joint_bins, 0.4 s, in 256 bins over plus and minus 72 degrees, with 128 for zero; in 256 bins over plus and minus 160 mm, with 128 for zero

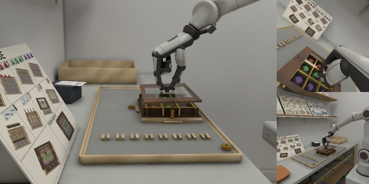R joints 13 -6 119 6 36 -32, 583 -63 113, 1 1 -100, 100 0 1, 5, tips 21 48 176, 22 85 178, 10 64 89, -15 61 79, -31 59 72. Torso joints 373. Base. Camera 765 954 332, -7 -97 -23, -100 7 2

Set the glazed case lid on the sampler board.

131 126 132 141 123 117 0 128 128 128 128 128 128 128 128 128 128 128 128 128 128 128 128 128 128 128
